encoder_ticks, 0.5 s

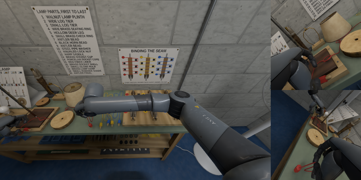R joints 79 11 -74 92 62 -56 21, 441 278 834, 5 -1 -100, 20 98 0, 0, tips 17 38 107, 24 50 109, 6 44 69, -13 41 61. L joints -50 67 38 105 94 -31 -19, 396 641 795, 28 1 -96, -96 -8 -28, 16, tips 17 -23 107, 26 -69 109, 6 -44 75, -13 -40 67. Torso joints 521. Base. Head 0 40. Camera 135 0 1286, 77 0 -64, 0 -100 0
2944,2168,1207,3099,2752,1408,2286,0,17,38,107,24,50,109,6,44,69,-13,41,61,1475,2811,2482,3239,3115,1694,1835,16,17,-23,107,26,-69,109,6,-44,75,-13,-40,67,521,0,0,2048,2047,2502

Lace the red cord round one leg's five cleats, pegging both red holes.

2949,2149,1199,3001,2799,1451,2205,0,18,41,106,24,48,108,6,44,69,-13,41,62,1475,2811,2482,3239,3115,1694,1835,16,17,-24,107,26,-69,109,6,-44,75,-13,-40,67,521,0,0,2048,2046,2502
